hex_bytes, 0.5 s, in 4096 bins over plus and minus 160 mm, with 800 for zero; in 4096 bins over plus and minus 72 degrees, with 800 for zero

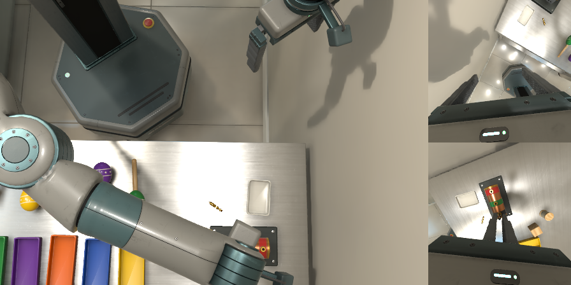R 31 845 -84, 0 100 0, -46 0 -89, 14. L 128 684 301, 0 100 0, -82 0 -57, 128. Camera 963, 0 99 17, 100 0 0

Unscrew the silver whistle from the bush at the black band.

800800800802802E37E41800800800800800800000
